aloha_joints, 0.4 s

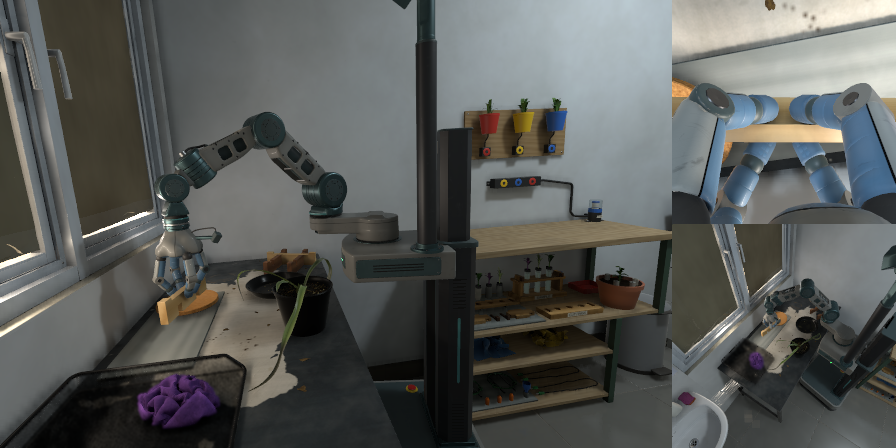R joints 7 -45 39 86 0 54 -8, 582 257 125, 1 0 -100, 70 71 1, 24, tips 0 -20 157, 20 0 157, 0 24 157, -23 0 157. Torso joints 581. Base. Camera 161 1067 424, 3 -98 -18, -100 -2 -5
[0.117, -0.778, 0.688, 1.499, 0.005, 0.946, -0.139, 0.15, 0.000, -0.020, 0.157, 0.020, 0.000, 0.157, 0.000, 0.024, 0.157, -0.023, 0.000, 0.157, 0.581, 0.000, 0.000, 0.000]

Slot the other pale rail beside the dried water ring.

[0.313, -0.842, 0.466, 1.886, 0.000, 0.784, 0.139, 0.06, 0.000, 0.001, 0.145, -0.009, 0.000, 0.139, 0.000, -0.007, 0.139, 0.008, 0.000, 0.138, 0.581, 0.000, 0.000, 0.000]
